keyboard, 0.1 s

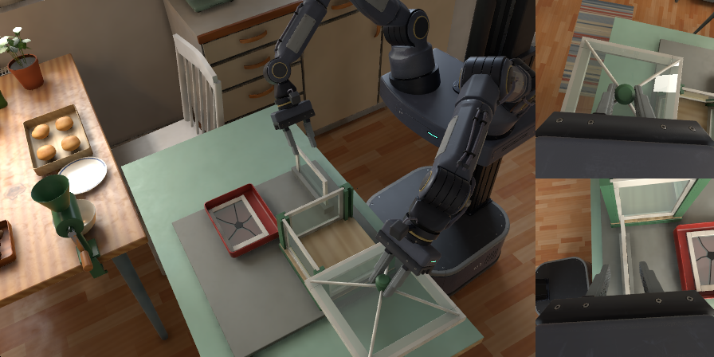R -2 967 1036, 26 80 -54, -90 0 -45, 46. L 132 872 523, -50 80 -34, -56 0 83, 29. Camera 1131, -8 72 69, 99 11 0

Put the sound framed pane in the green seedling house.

R> d1 f3 s2 x4 L> x29
